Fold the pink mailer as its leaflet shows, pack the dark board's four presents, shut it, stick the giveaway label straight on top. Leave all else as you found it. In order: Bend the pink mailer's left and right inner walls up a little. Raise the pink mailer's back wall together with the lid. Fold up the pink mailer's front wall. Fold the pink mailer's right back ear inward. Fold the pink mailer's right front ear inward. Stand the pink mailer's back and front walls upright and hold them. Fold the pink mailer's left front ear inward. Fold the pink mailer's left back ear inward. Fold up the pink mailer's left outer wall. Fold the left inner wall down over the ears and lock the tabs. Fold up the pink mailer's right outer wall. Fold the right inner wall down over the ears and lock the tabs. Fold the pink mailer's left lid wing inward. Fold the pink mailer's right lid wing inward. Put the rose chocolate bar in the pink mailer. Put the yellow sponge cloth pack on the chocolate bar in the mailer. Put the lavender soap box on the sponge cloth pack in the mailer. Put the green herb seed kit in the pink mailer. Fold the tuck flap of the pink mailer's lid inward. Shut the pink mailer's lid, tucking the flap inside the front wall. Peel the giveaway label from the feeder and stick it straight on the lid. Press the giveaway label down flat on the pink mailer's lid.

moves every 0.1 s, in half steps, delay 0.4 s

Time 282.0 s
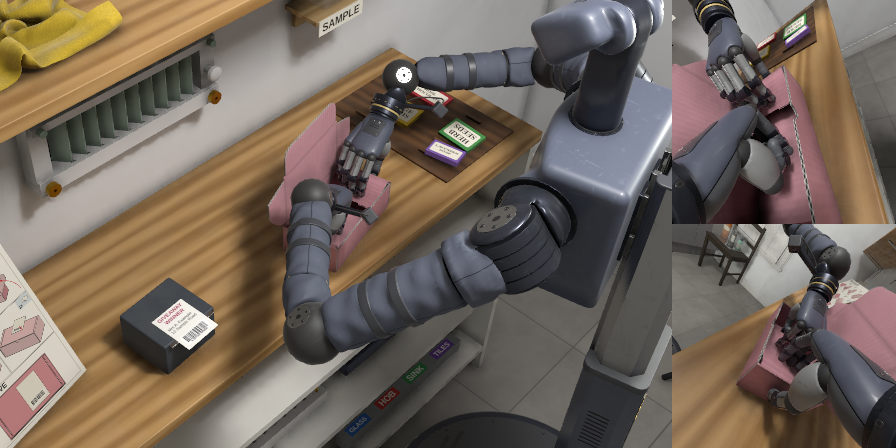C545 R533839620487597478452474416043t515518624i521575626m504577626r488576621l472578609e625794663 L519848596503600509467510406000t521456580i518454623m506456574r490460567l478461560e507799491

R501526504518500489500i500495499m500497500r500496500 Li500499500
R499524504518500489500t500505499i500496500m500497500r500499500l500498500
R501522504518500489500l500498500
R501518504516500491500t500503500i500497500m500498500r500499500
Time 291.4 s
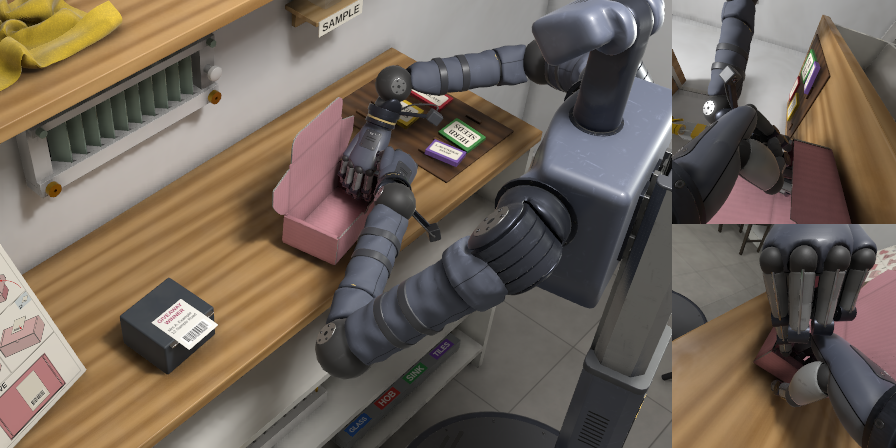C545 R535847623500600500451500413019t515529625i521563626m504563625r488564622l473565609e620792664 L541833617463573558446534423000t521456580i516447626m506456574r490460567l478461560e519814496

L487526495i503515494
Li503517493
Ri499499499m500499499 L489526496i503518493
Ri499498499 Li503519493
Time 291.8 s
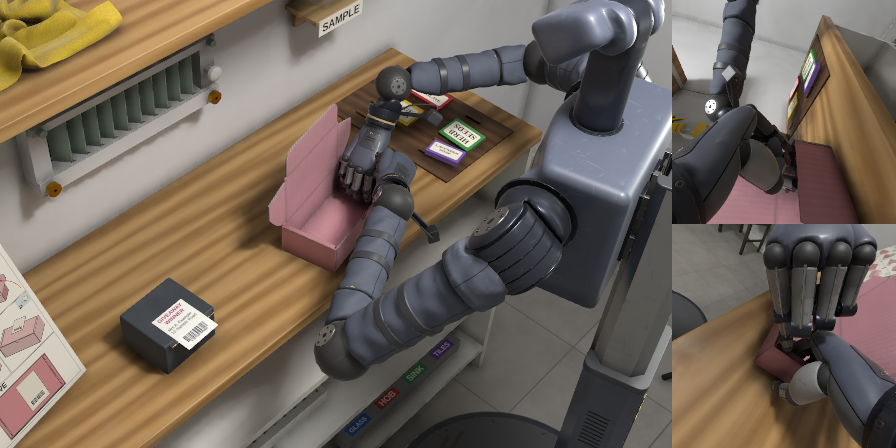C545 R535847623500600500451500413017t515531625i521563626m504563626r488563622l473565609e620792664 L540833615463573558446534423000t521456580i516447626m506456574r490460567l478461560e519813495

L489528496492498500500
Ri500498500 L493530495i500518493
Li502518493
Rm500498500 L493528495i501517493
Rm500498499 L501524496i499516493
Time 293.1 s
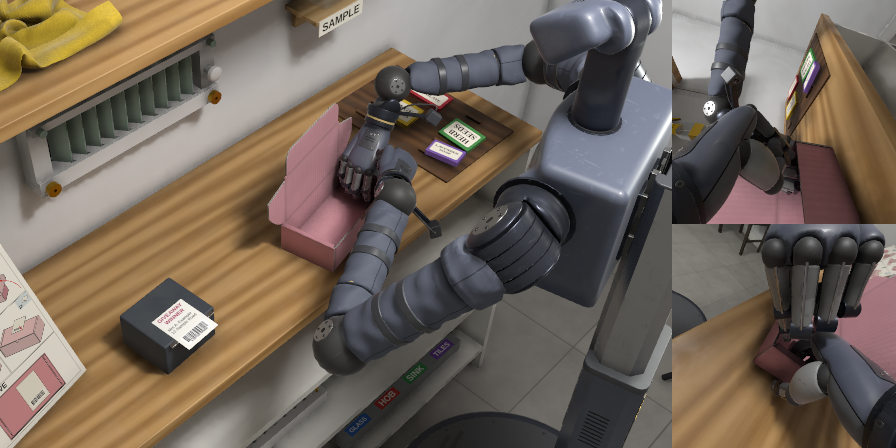C545 R534847624500600500451500413015t515531625i521561625m504562625r488563622l473565609e620792664 L541832616463575555446531422000t521457580i519463620m506456574r490460567l478461560e519813497

Li499498501
Rt500496500i500505500m500505500r500505500l500504500 L498494489497496495500i499495502
Rt500493500i500507500m500507500r500507500l500507500 L487472459483486483500e480480486
L474456432473474471500i500498501e469466480
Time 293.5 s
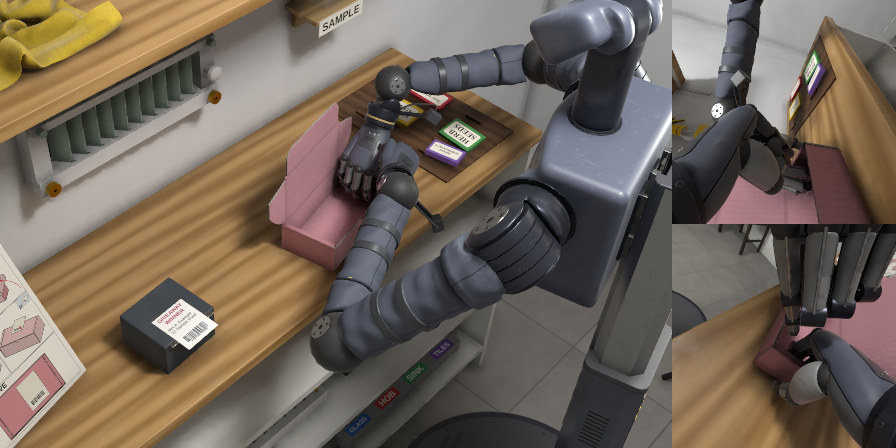C545 R535847624500600500451500413016t515531625i521562626m504562626r488563622l473565609e620792664 L541828616463575555446531422000t521457580i518456623m506456574r490460567l478461560e518812497

L461456428472466464500
L453466434475464461500
L450472440477464459500
R500494500 L450474442479462459500
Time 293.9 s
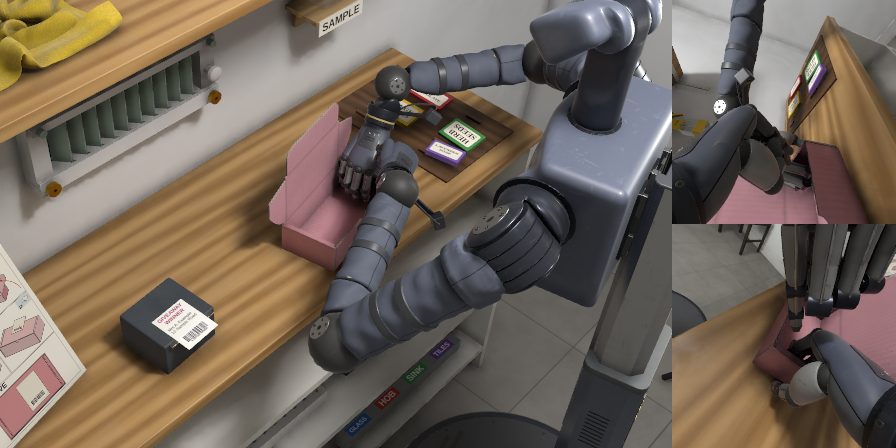C545 R535847624500600500451500413026t515527625i521567625m504567626r488568622l473570609e620792664 L539825610466582546454529416000t521456580i517452625m506456574r490460567l478461560e514808495

R500476500 L447476443479462461500
R500458500 L444478439481462462500
R500450500 L438482427489460461500
R500450498 L434484418497456461500
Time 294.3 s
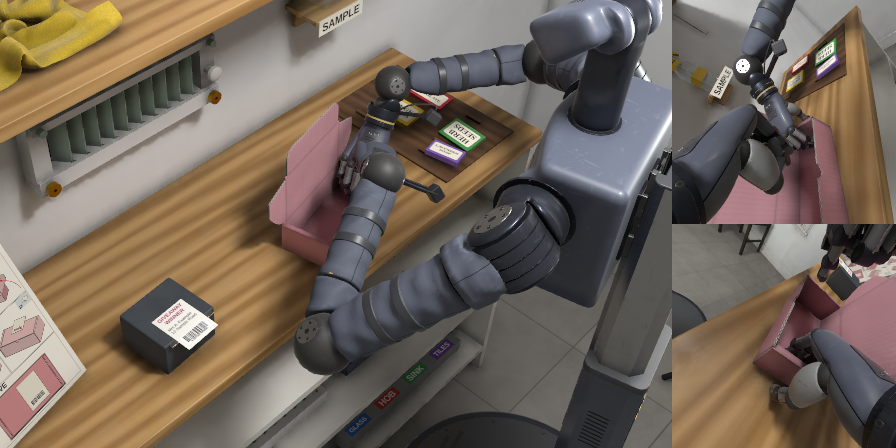C545 R535847624500600500451500413029t515524625i521569625m504569626r488570622l473572609e620792664 L532819597480594526481522404000t521456580i518453624m506456574r490460567l478461560e511804490

R498450498 L433484414503456464500
R500452498 L433484414503456464500
R500452500 L433486414503456464500
R500458502 L439488425502460468500
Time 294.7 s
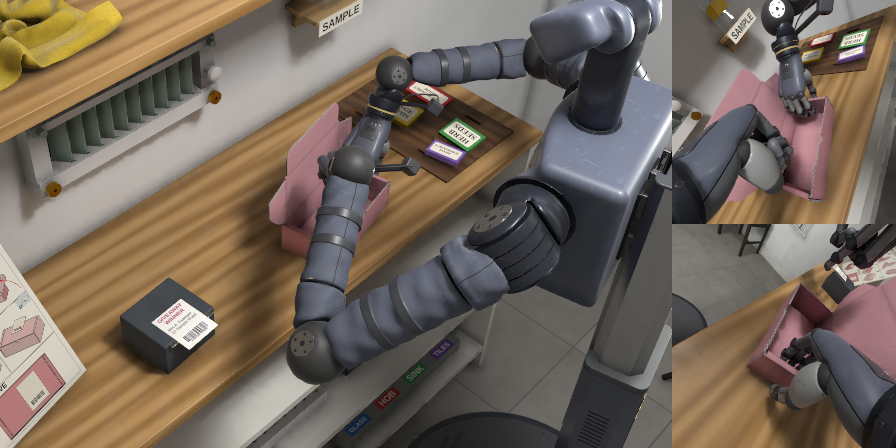C545 R535840624500600500451500413029t515524625i521569625m504569626r488570622l473572609e620790665 L520814583503599511515511402000t521456580i518453624m506456574r490460567l478461560e509799480

R500476500 L465494457501476482500
L490498486
hold
hold
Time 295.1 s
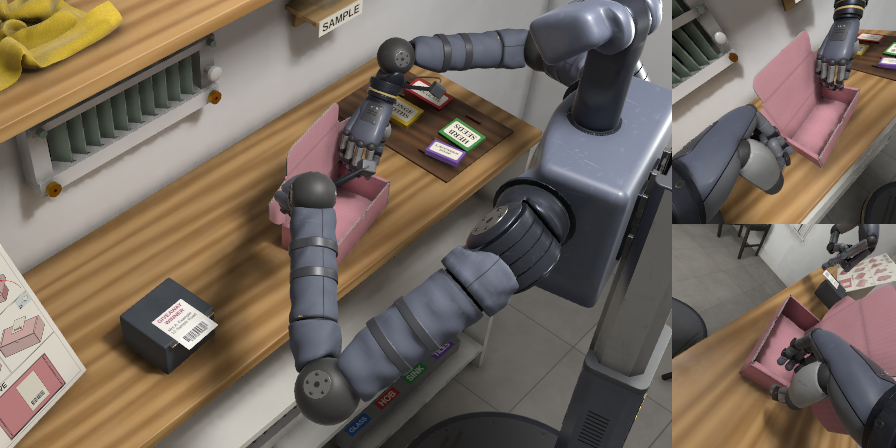C545 R534829624500600500451500413029t515524625i521569625m504569626r488570622l473572609e619786667 L507811565526595518548504412000t521456580i518453624m506456574r490460567l478461560e513793459

R500500500
hold
L500502500
R498498500 L500502500
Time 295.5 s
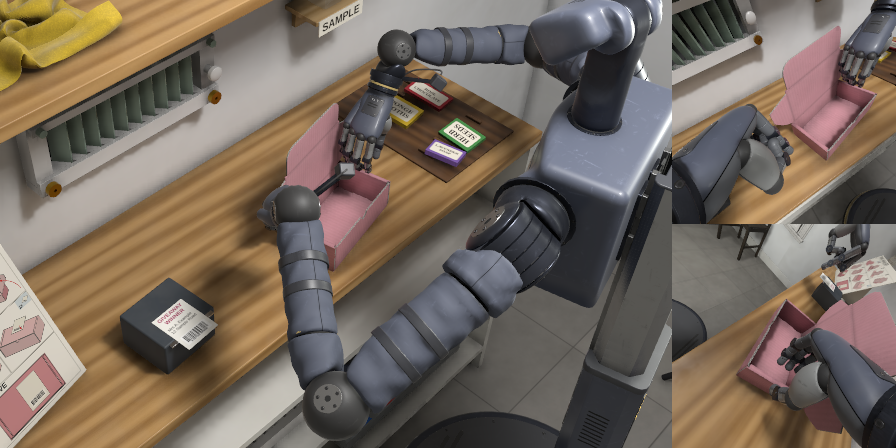C545 R534826624500600500451500413029t515524625i521569625m504569626r488570622l473572609e619785667 L502810559531592522557500418000t521456580i518453624m506456574r490460567l478461560e515791453

hold
R500500500
hold
hold
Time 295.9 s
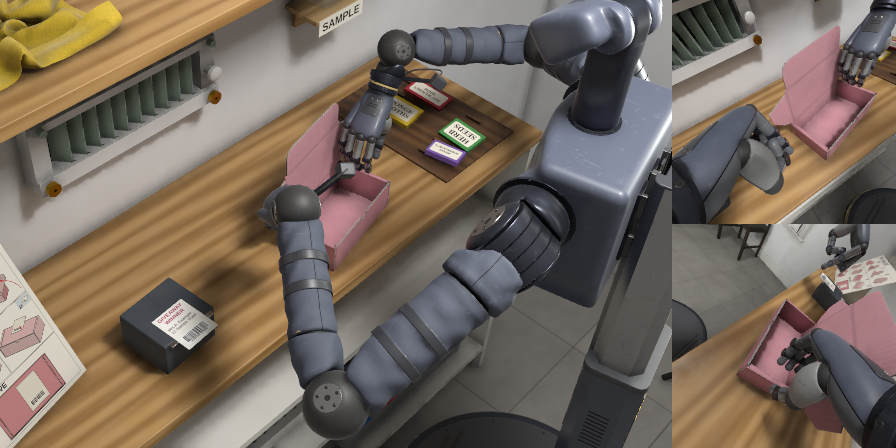C545 R534826623500600500451500413029t515524625i521569625m504569626r488570622l473572609e619785667 L502810559531593522557500418000t521456580i518453624m506456574r490460567l478461560e515791453

Lt499499505i499492502m500500502
Lt496507526i497467504m499494517r500499507l500500502
Lt495532540i500439496m498466537r498485534l500498520
Lt496563531i504431483m498436536r497444547l496471543
Lt496572502i503450479m499424516r496416529l491430533
Lt498549489i504476486m500448499r499430506l492418502
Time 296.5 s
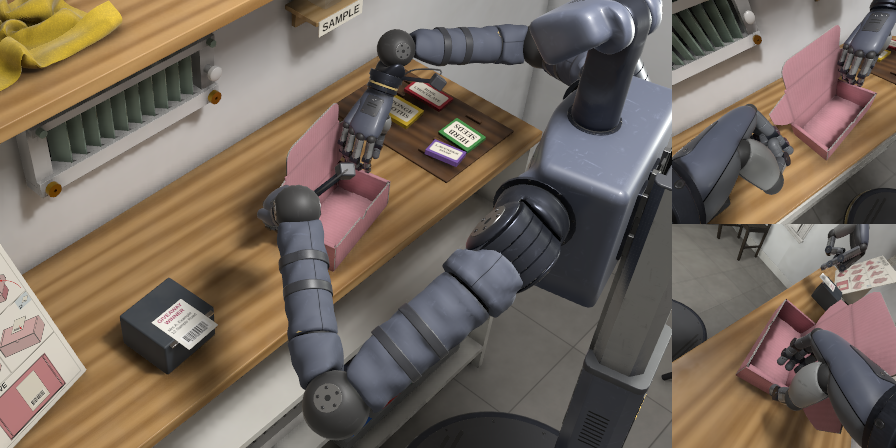C545 R534826623500600500451500413029t515524625i521569625m504569626r488570622l473572609e619785667 L502810559531593522557500418000t521456583i517448626m506456576r490460567l478461560e515791453

L500500500t499524487i502491493r502465492
Lt500512490m500490495r502486493l501480486
Lt500504495r501492495l500494494
Lt500500499i500503502m500500501r500498500l500498498
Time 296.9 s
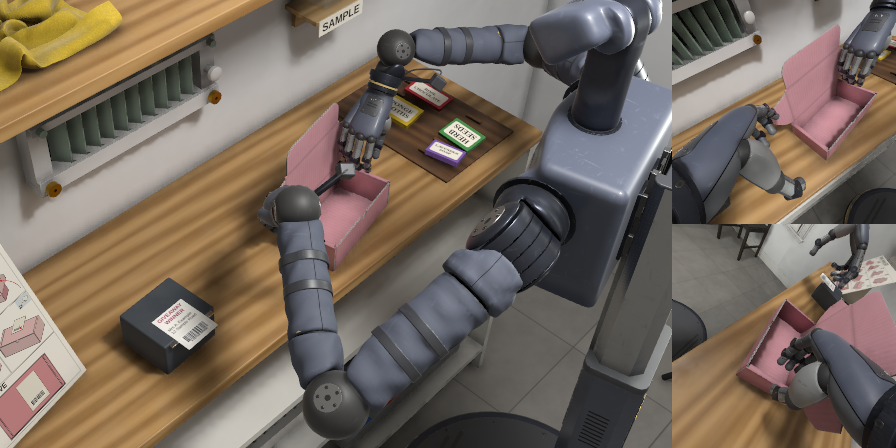C545 R534826623500600500451500413029t515524625i521569625m504569626r488570622l473572609e619785667 L502810559531593522557500418096t516512621i519379614m504397616r486411616l473434604e515791453

R501496494500512498500 L495500503t500491508i500512509m500511509r500510509l502505506
R503492484499530496500 L489498506500500498500t500488510i500513510m500512510l502508509
R502490480497540493500 L486498508503498496500t500488509i500512509m500512509r500513509l502509509
R500490480495542493500e511492506 L484498507503498496500t500492505i500511508m500512508r500513508l501511509
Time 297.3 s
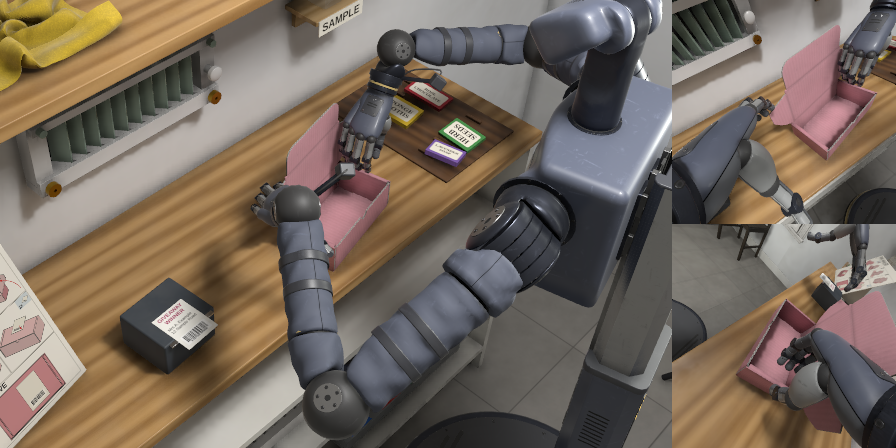C545 R534826624500600500451500413029t515524625i521569625m504569626r488570622l473572609e619785667 L502810559531593522557500418096t515536607i521370607m504371609r488371606l470378587e515791453

R497490483495542495500 L484498507503498496500i500512507m500512507r500513507l500511509
R497490485497542495500 L484498509503498496500t500497501i500513506m500512504r500512504l500510507
R495490485497542495500 L484498509t500496502i500514504m500513502r500512502l500509506
R495492485495542495500 L484498507502498498500t500493504i500510502m500511501r500513500l501508505
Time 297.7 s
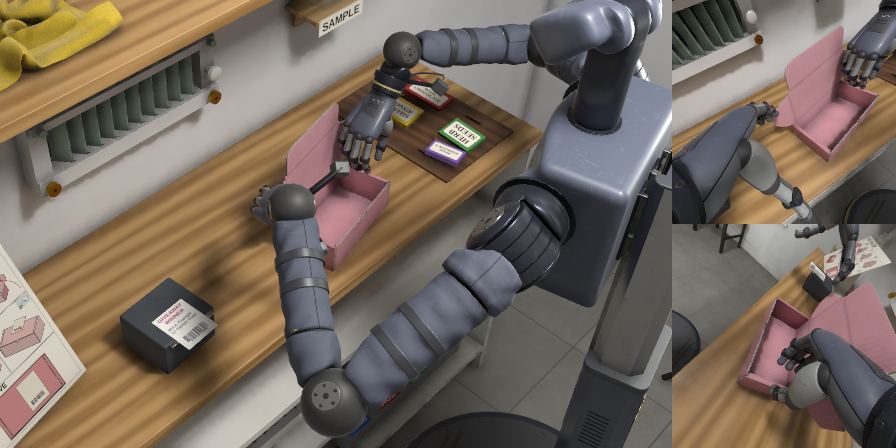C545 R535825621503600499436501423029t515524625i521569625m504569626r488570622l473572609e621785667 L500810560532592522557500418096t515526616i521383617m504382618r488381615l471384594e514791454

R493494484497542495500 L484498507503496496500t500492504i500511500m500513500r500512500l501506503
R493496480499542496500 L484498507t500488504i501510500m500512500r500512500l501508504
R497500471501544496500 L484498509503498496500t500487503i501510500m500512500r500513500l500512503
R503504464505544497500 L484498509503498496500t500491501i500511500m500512500r500512500l500511502
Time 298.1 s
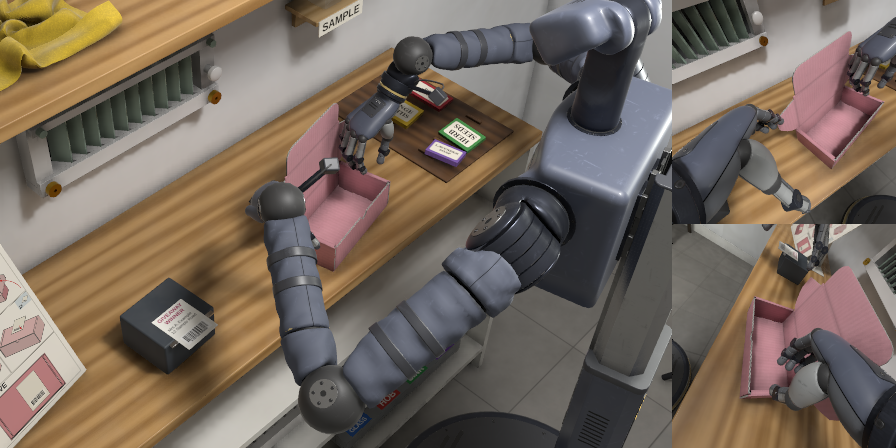C545 R534823617506600494416502446029t515524625i521569625m504569626r488570622l473572609e622784668 L497809562534591524558500419096t515519619i521398625m504398625r488398621l472397603e513792457

R506508454507542497500 L484498507503498496500t500487501i500510500m500512500r500511500l500512501
R507510450507542497500 L484498507502498498500t500489500i500510500m500505500r500505500l500505500
R507512450507542497500 L481498513507492495500t500489500i500505500m500505500r500504500l500505500
R505510454506542499500 L476500520514484490500t500491500i500504500l500504500
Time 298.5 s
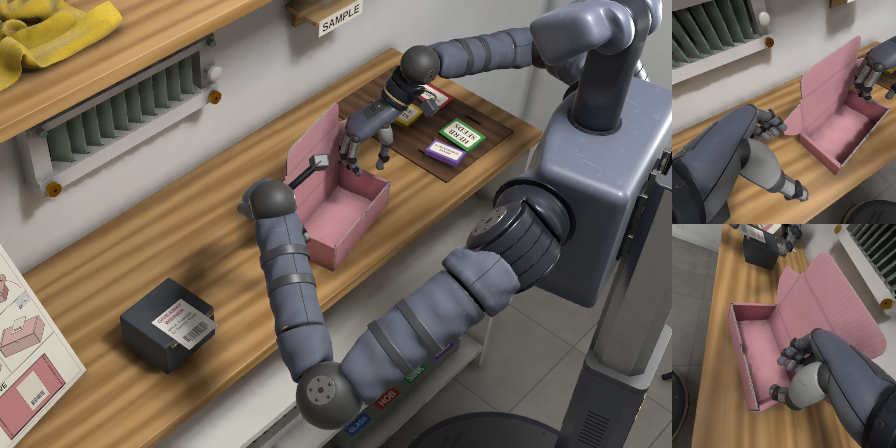C545 R533822613507599491403504475029t515524625i521569625m504569626r488570622l473572609e620786667 L494809564536590527560500420080t515507624i521412626m504413625r488414622l473409608e513793459

R499512461506542499500 L471504523517478487500t500489500
R494514468508542500500 L469504525519478487500t500499500i500502500
R488520475508540500500 L467502526519478487500t501487498i500508498m500504499
R485526481506536499500 L467502526519478487500t500495500i500500499m499500500
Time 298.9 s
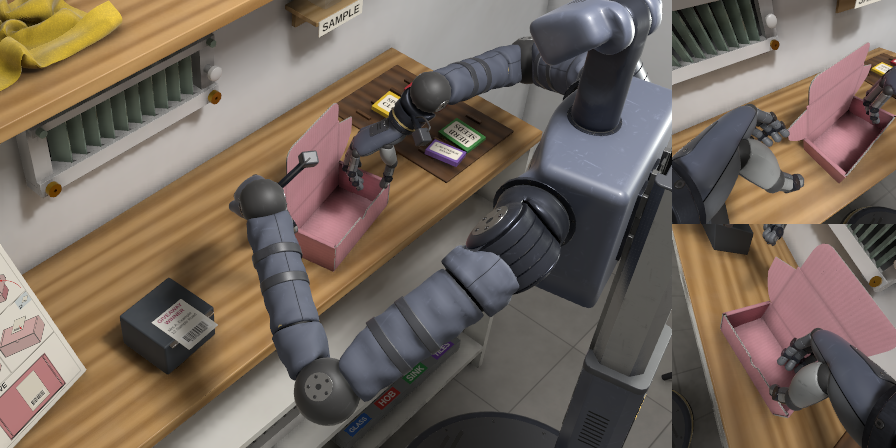C545 R534824602506600494401507510030t515524625i521569625m504569626r488570622l473572609e608794659 L490808567538587532564501423053t515492625i521424626m504424625r488424621l473421609e512795461

R484542487502522498500 L469504527519478487500t501486498i500505499m500503499
R487558494500506498500e503516486 L471506527519478487500t500501501i500496501m500498501
R494572497499492496500e518510499 L476508528516480489500m500499500
R502576498495482493500e526510505 L481510525512484492500t499505501
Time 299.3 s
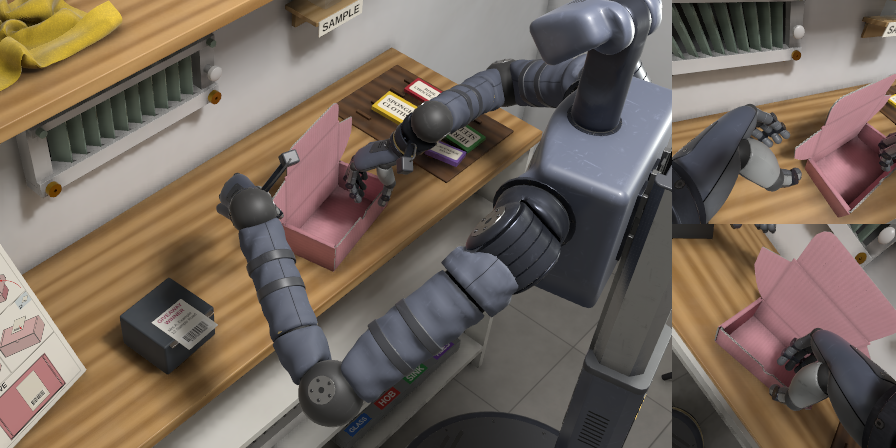C545 R533827596505600497407505537030t515524625i521569625m504569626r488570622l473572609e600800652 L484809572540579547574503433043t515485625i521428625m504426625r488425621l473423609e514798463

R507560497495486493500 L486518522507490495500m500499500
R504536499498494498500 L492524521
R500518498 L497530518
R500516500 L503534515502500500500
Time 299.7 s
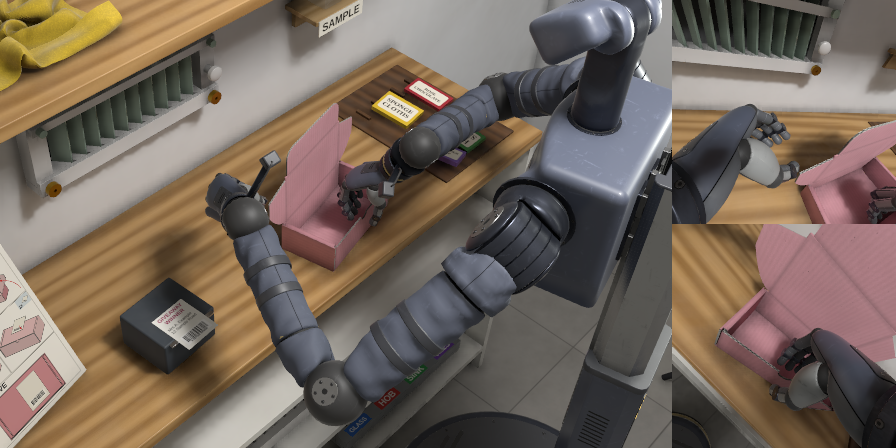C545 R530841594508600498410508542030t515524625i521569625m504569626r488570622l473572609e600804648 L477810579538567564585504447038t515479625i521427625m504426625r488425621l473423609e516804468

R502516500 L510540510
R504516499i500503501m500503500 L515546505
Ri500504502m500503501 L512536500
Ri500505502m500504501 L506516499
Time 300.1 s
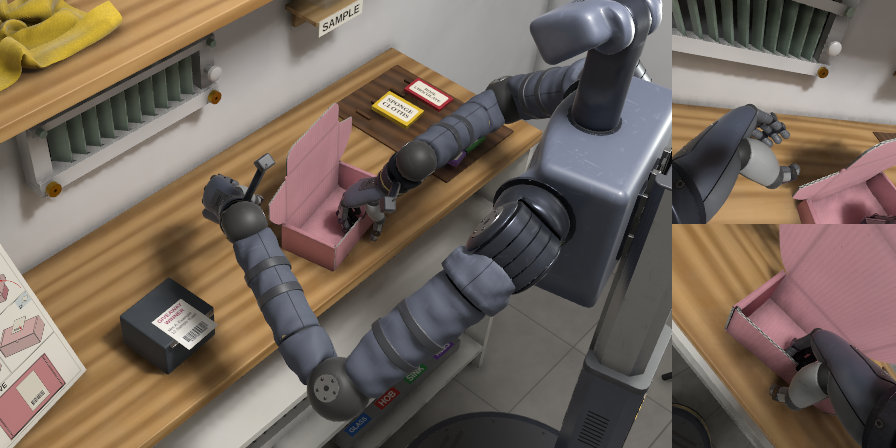C545 R531847594509600497408509538028t515524625i521567625m504568625r488570622l473572609e602806648 L475815584537565567586503449040t515480625i521426625m504426625r488425621l473423609e518807472

L500502500
Ri501506502m500503501
Ri501507502
hold
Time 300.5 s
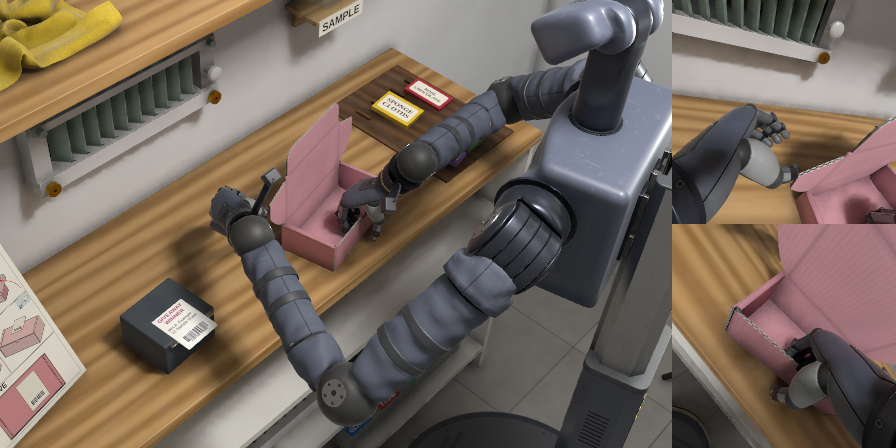C545 R530847594508600497408508538028t515524625i521566625m504568625r488570622l473572609e602806648 L478823584537564567586504449040t515480625i521426625m504426625r488425621l473423609e521810471

Ri501508501
L495500503
Ri501509501 L493500503
hold
Ri501509502
Rm500502502
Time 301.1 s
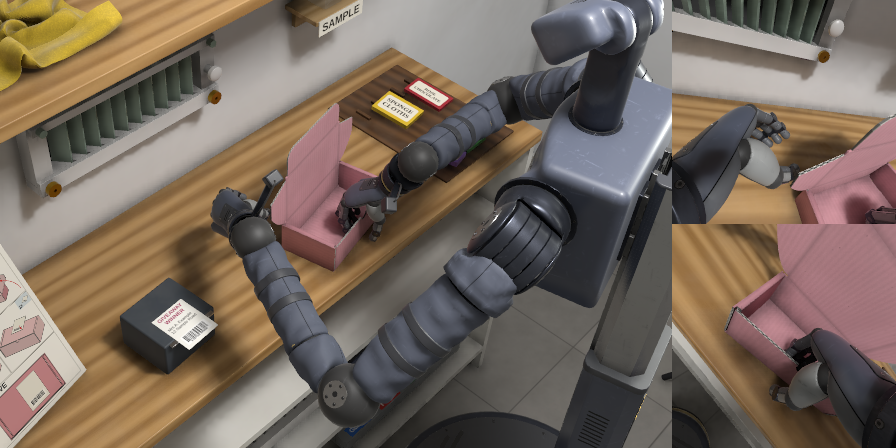C545 R531847594507600497408508538029t515524625i521567625m504570625r488570622l473572609e602806648 L478823584537564567586504449040t515480625i521426625m504426625r488425621l473423609e521810471

Ri502510503 L505502497500498502500
R502516500 L521502488505498507500
Ri502511502 L537502478510500514500
L545504476512500523500
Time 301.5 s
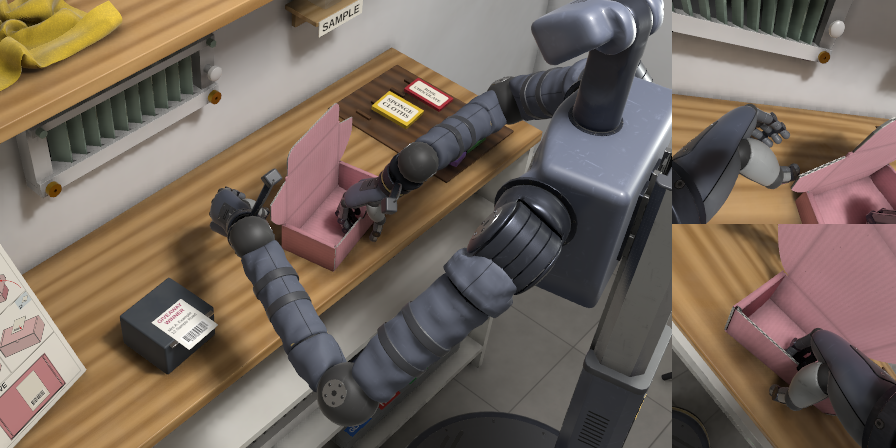C545 R531847594507600497408508538029t515524625i521567625m504570625r488570622l473572609e602806648 L478823585537564567586504449040t515480625i521426625m504426625r488425621l473423609e520810472

Rm499502501 L546504480514500525500
Ri501511501 L545506490511500518500
L540508501506500509500t501503500
L534508512499500496500
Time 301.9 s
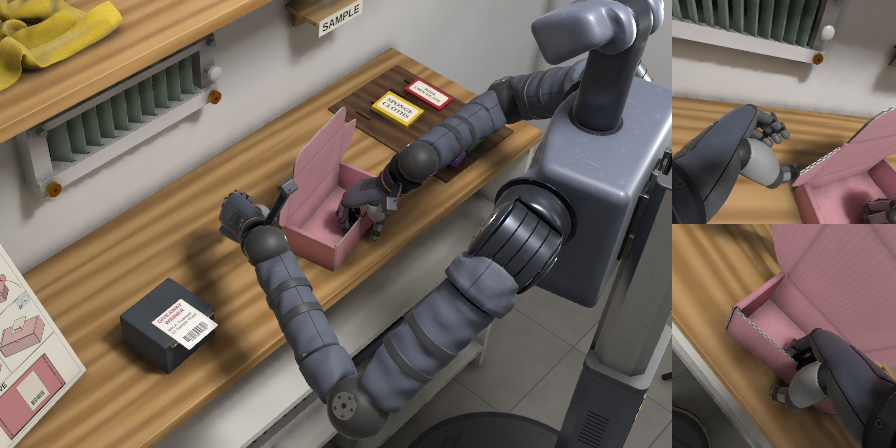C545 R531847594507600497408508538029t515524625i521567625m504570625r488570622l473572609e602806648 L483823581531564570586513450039t515479625i521426625m504426625r488425621l473423609e524811467

L524504523493502484500t501506500
Ri500506502 L513502531486502475500t501506500
Rm500501501 L503498537482500468500t501506500
Ri499505502 L496498542480500466500t502504500
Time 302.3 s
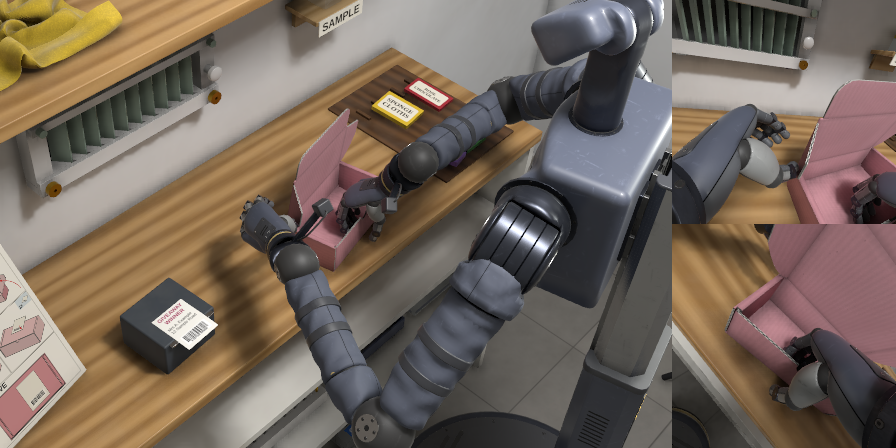C545 R531847594507600497408508538031t515524625i522572625m504570626r488570622l473572609e602806648 L492823580523562575584526452036t515477624i521426625m504426625r488425621l473423609e533815460

L497498540483500470500
Ri500504501 L495498526491500484500
Rm501501500 L498500510t503499501
Ri500504500 Lt503498501
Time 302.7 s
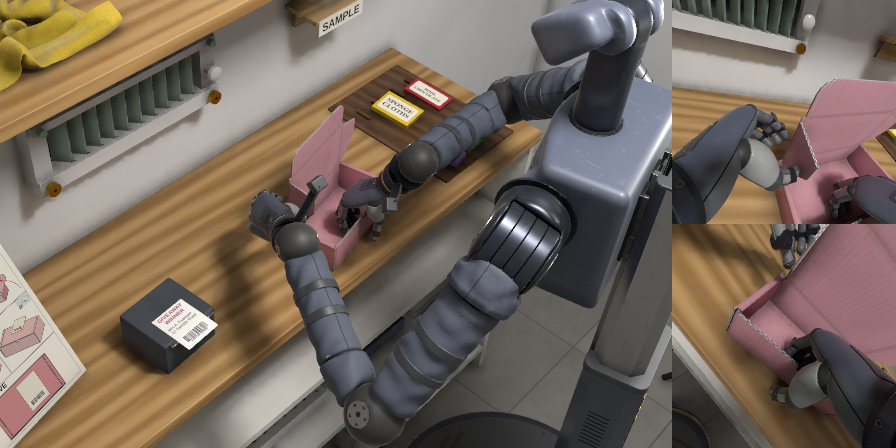C545 R530847594507600497408508537032t515524625i522572626m504570626r488570622l473572609e602806648 L495823586536564568587504450042t514483624i521426625m504426625r488425621l473423609e531817468

Rm501501499 Lt504497501
Rm500500499
Ri500503501 Lt502499500i500505500m500505500r499505500l500505500
Ri500502501 L499500506t501499500
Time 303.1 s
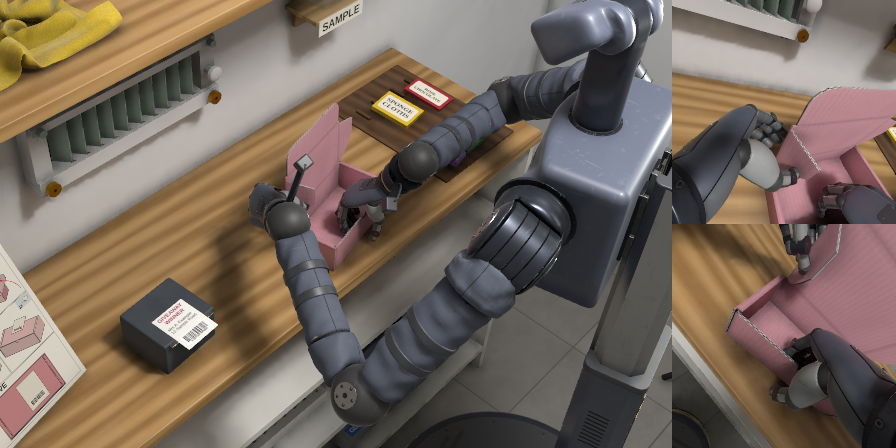C545 R530847594507600497408508537031t515524625i521571626m504570626r488570622l473572609e602806648 L495823590543564564586492450043t514484624i521426625m504426625r488425621l473423609e526816476

Rm500499500 L500500510498500498500i500506500m500505500r500505500l500505500
L502500513t501499500i500506500m500505500r500505500l500505500
Ri499501501 L502500513i500506500m500505500r500505500l500505500
L502500513i500506500m500505500r500505500l500505500
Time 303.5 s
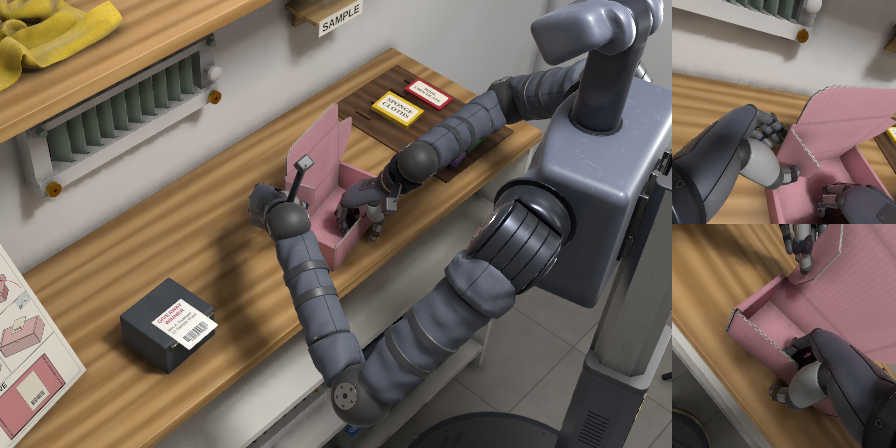C545 R530847594507600497408508537031t515524625i521571625m504570625r488570622l473572609e602806648 L495823590543564564586492450040t515483625i521429626m504428625r487428622l473426609e526816476

L502500513498498498500i500506500m500505500r500505500l500505500
L502500513i500506500m500505500r500505500l500505500
Ri500501500 L502500513i500506500m500505500r500505500l500505500
L502500513m500505500r500505500l500505500
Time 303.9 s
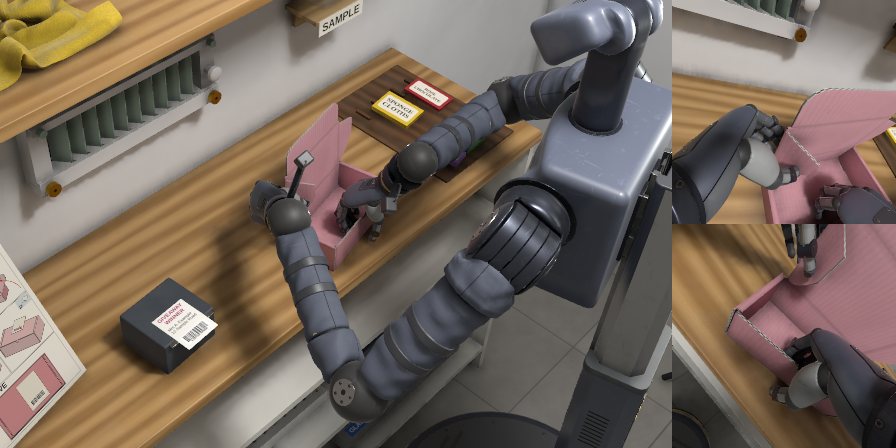C545 R530847594507600496408508537031t515524625i521571626m504569625r488570622l473572609e602806648 L496823592544564563586491450032t514482625i521437626m504435625r487435622l472433609e525816478

L502500513t502493499i500502499m500500499r500507500l500507500
Ri500500501 L502500513498500498500t502486498i500504498m500501499
L502500511t503480496i499507497m500502498
L500500508t502482496r501503499
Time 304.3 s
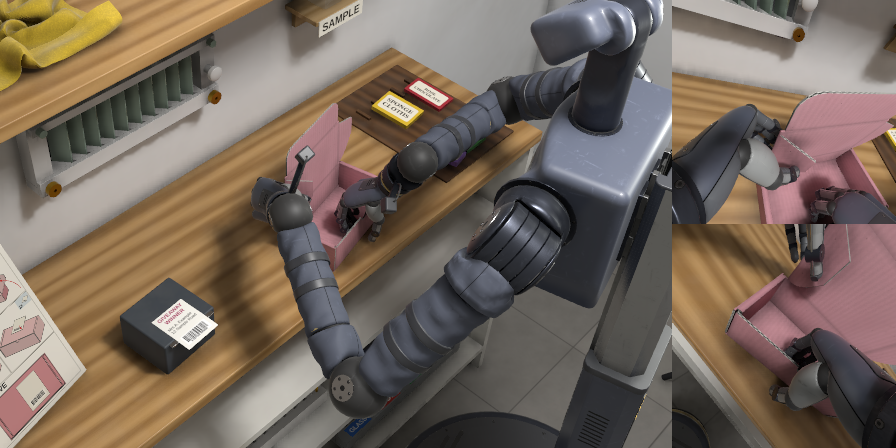C545 R530847594507600496408508537031t515524625i521571625m504569625r488570622l473572609e602806648 L496823594544564563586490450026t514483625i521443626m504440625r487440622l472438609e525817480

Ri500500501 Lt501492498i500504498m500501499r501503499
Lt500495499i500506498m500503500r501504498l500504500
Ri500499500 Lm500503500
Lt500494499i500506499m500504500r500503499
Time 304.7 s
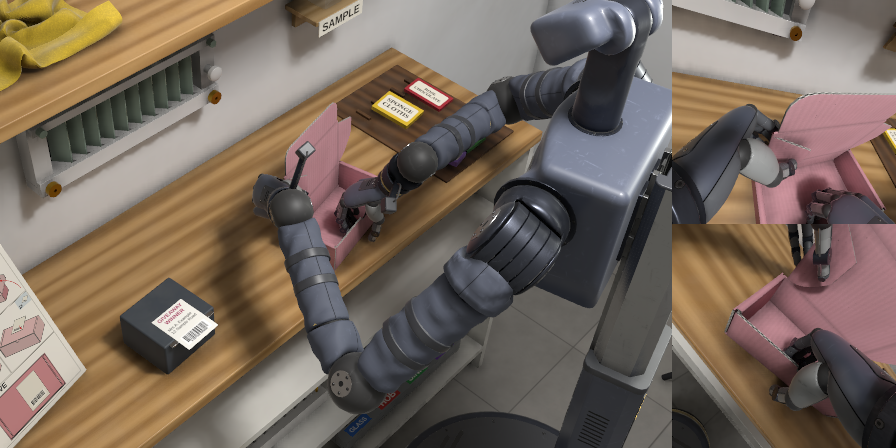C545 R530847594507600496408508537030t515524625i521570626m504569625r488570622l473572609e602806648 L497822595544564563586489450010t515470623i521448624m504443624r487445622l472444609e525817482

Lt501492499i500506499r500502499l501502500
Lm500502500l501502500
Rt500499499i499501500m500501500r500501500l500501500 Li499506498m500502500l500502500
Rt500495499i499505500m500505500r500505500l500505500 L498500498t500496499i499503499m500501500r500501500l500501500
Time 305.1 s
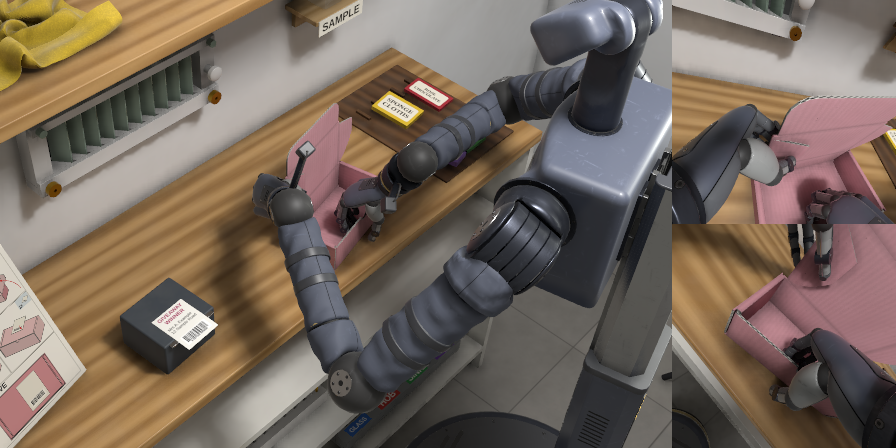C545 R530847594507600497408508537030t515524625i521570625m504569625r488570622l473572609e602806648 L497822596544564563586489450006t515468623i521450624m504446623r488447621l472448609e525817482

Rt500495500i499506500 L496500491t500500499i500499500m500499500r500499500l500499500
Ri499506501m500505500 L493502484t500502500i500498500m500497500r500498500l500497500
Ri499506501 L489502482t500503499i501497499m500496499r500497500l500495500
Rm499504501 L489502482t500504500i500496500m500496500r500496500l500495500
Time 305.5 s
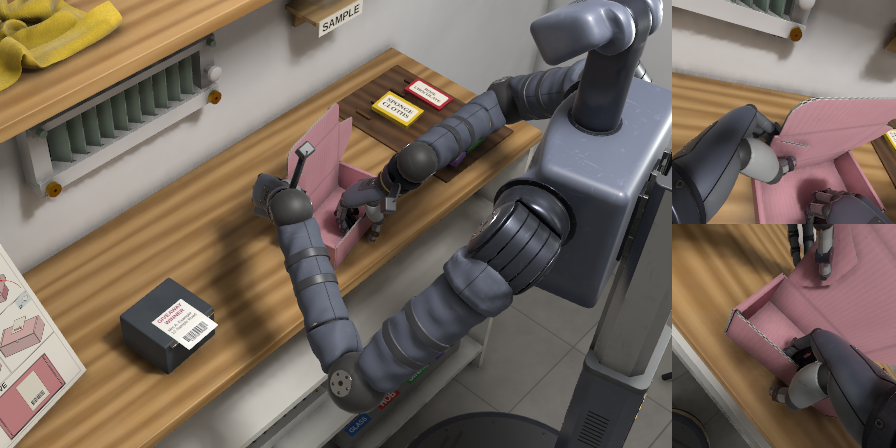C545 R530847594507600496408508537032t515523624i521570625m504570625r488571622l473573609e602806648 L497822595544564563586489450005t515469624i521450625m504448624r488447621l472449610e525817482

Ri500506502 L487500483t500509500i500485500m500487501r499484501l500486500
R503496505 L482500476t500518500i501476500m500484501r500482500l500480500
R503466505 L474498465t501522500i500475500m500480501r500479500l500476500
R499440504m501500500 L470498454t501514500i500485501m500485501r501488500
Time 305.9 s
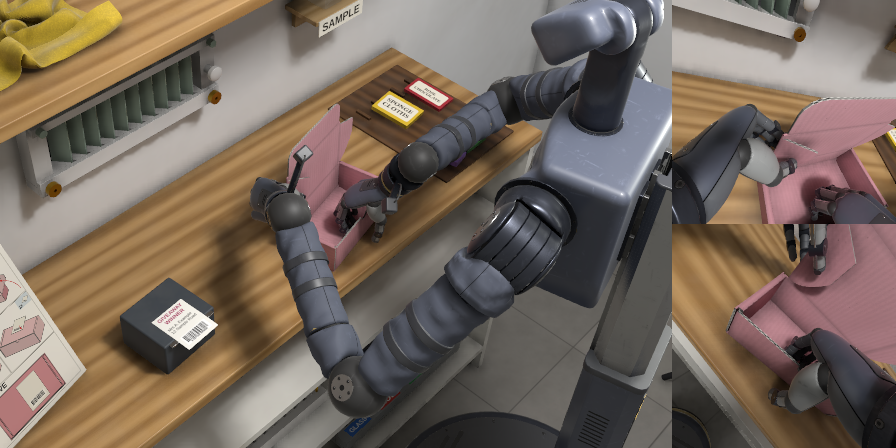C545 R530847593507600496408508537039t515519625i521573625m504574625r488575622l473577609e602806648 L495822592544564563586489450014t515474623i521446624m504444623r488444621l472445610e525816479

R500426498i500498499m501499500e472472507 L469496449t500501500r500492500l501490499
R502424498i500496499m500498500e470470507 L483492438t500493500m500496500
R502426500e473472505 L504488425500498500500e512472425
R503438529494494501500m500499500 L524492435493500505500
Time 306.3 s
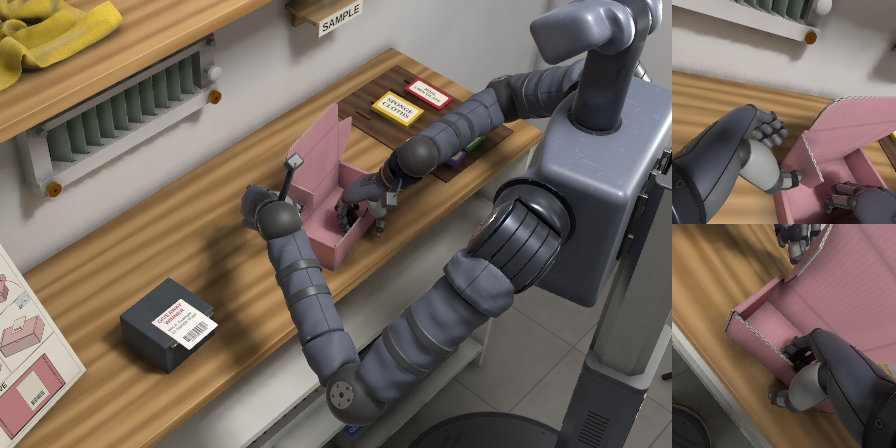C545 R531843594509600497408510538043t515519625i521578627m503576625r488575622l473577609e601805648 L491822586544564563586489450054t515493624i522421625m504425625r487423622l472422610e524815475

R508454565487486506500 L541496457485504514500
R515464592482480509500 L564500482474508522500
R520466599480478510500 L588506498462510528500
R521464595480480510500 L596508508460510529500
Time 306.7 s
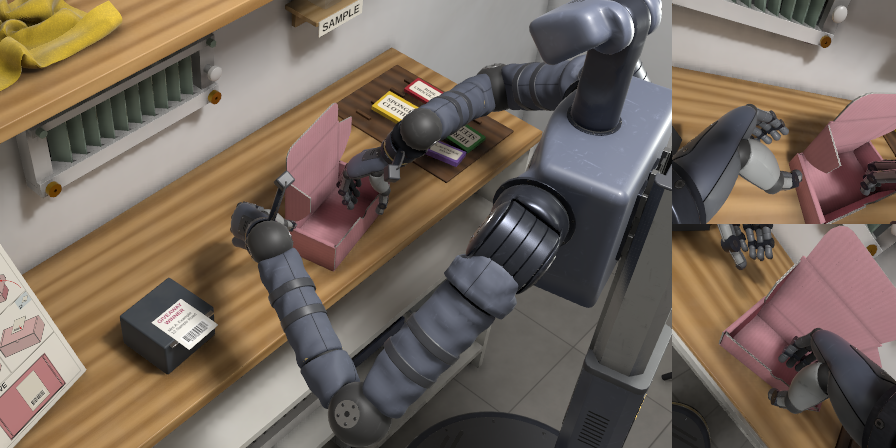C545 R531827594509599496408510537040t515519625i521575626m504574625r488575622l473577609e596800650 L489820572543565563587489451055t515488624i521419626m504419625r487418622l473416609e525810463

R520464591482482511500 L597510516460510529500
R516462590479484512500 L591510533463508526500
R509462591473490511500 L585510555465506522500
R496466587468496510500 L576510575468508518500
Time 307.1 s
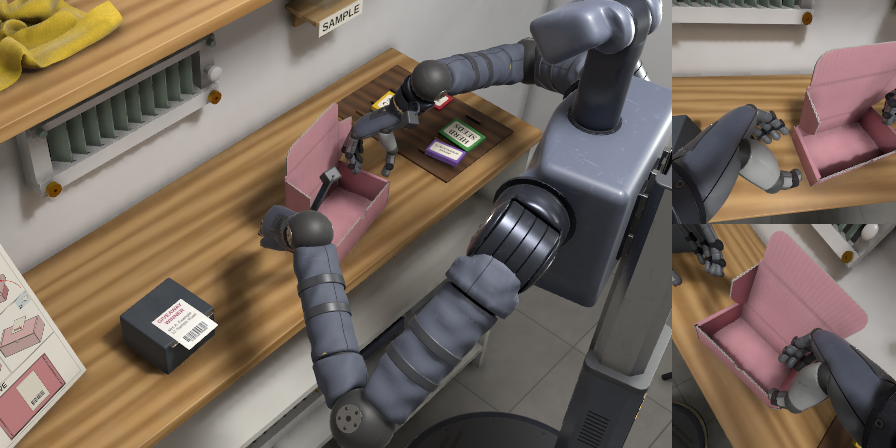C545 R534819613504599484403508522040t515519625i521574626m504574625r488575622l473577609e614792663 L504821568534583545585493448054t515488624i521419626m504419625r487418622l473416609e525807457

R483472578466502508500 L563512587466510516500
R470484564466512510500 L547516588467510514500
R460494550465524514500e509506498 L532520581471508515500e494480629
R456502541467532514500 L520534559480506510500e487472579
